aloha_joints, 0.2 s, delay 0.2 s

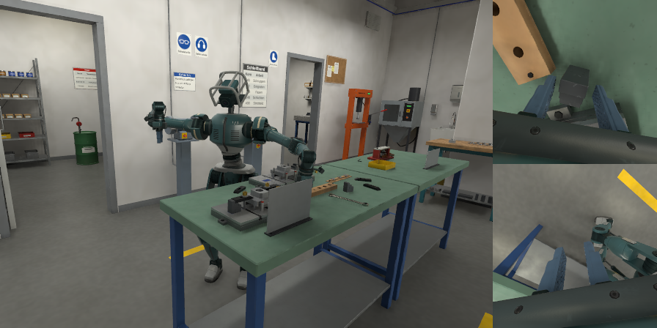R joints 121 84 -94 122 -72 110 118, 317 -362 223, 0 0 -100, -97 -24 0, 26. L joints 70 54 -59 46 -107 100 100, 500 539 37, -13 -6 -99, 92 37 -14, 52. Torso joints 399. Base. Camera 1853 616 502, -94 -26 -23, -27 96 3
[1.223, 0.946, -1.028, 0.799, -1.862, 1.746, 1.747, 0.47, 2.107, 1.458, -1.640, 2.135, -1.254, 1.926, 2.060, 0.24, 0.399, 0.000, 0.000, 0.000]

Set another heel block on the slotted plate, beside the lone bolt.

[1.223, 0.948, -1.027, 0.803, -1.861, 1.748, 1.748, 0.01, 2.107, 1.458, -1.640, 2.136, -1.254, 1.926, 2.060, 0.24, 0.399, 0.000, 0.000, 0.000]
